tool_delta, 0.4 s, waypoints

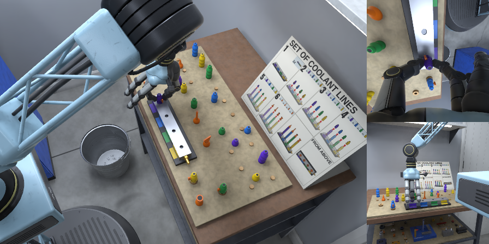R -87 877 703, -14 99 -5, -95 -15 -26, 15, tips 0 -20 175, 30 113 166, 0 18 178, -30 113 166. Base. Camera 957, 0 83 56, 100 0 0

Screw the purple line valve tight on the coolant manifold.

R503501499500487591486t500526487i500487508m500458476r500487508 B500500500
